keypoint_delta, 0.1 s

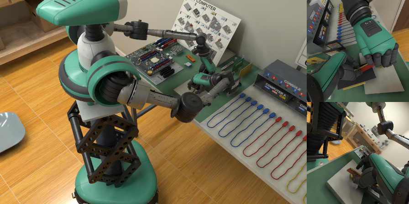R 203 1050 1039, -23 95 22, -83 -31 47, 14, tips 15 26 124, 15 67 125, 6 43 74, -10 40 66, -21 39 59. L 252 1044 1113, -33 94 -8, -80 -23 55, 0, tips 16 -42 124, 16 -57 125, 6 -45 63, -10 -43 56, -22 -42 51. Base. Camera 1964, -1 74 67, 100 1 0

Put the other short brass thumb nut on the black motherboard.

R500500500497499503504502498t500503500i500499500m500500500r500500499l500500500 L500500500t503480492i503519492m500500500r500500500l500500500 B500500500
